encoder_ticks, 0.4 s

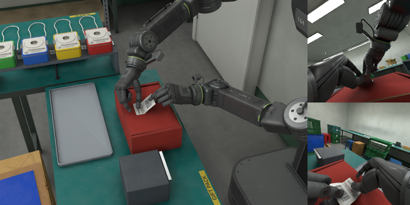R joints 76 15 -88 47 111 -32 0, 694 -3 97, -8 50 -87, 92 37 13, 8, tips 14 25 104, 13 54 105, 5 37 62, -8 34 56, -18 32 50. L joints 54 19 -89 85 -45 -69 127, 636 -4 111, 84 -25 -47, -53 -26 -81, 0, tips 13 -33 103, 14 -41 105, 5 -38 52, -8 -36 47, -18 -35 43. Torso joints 706. Base. Camera 878 851 852, -21 -73 -65, -96 29 -1
2909,2224,1045,2584,3308,1686,2046,8,14,25,104,13,54,105,5,37,62,-8,34,56,-18,32,50,2667,2263,1039,3018,1535,1260,3491,0,13,-33,103,14,-41,105,5,-38,52,-8,-36,47,-18,-35,43,706,0,0,2048

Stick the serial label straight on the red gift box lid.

2903,2220,1048,2577,3309,1687,2038,9,11,24,104,13,54,106,5,37,62,-8,34,56,-18,32,50,2667,2263,1039,3018,1535,1260,3491,0,19,-43,100,16,-32,101,5,-38,52,-8,-35,47,-18,-34,44,706,0,0,2048
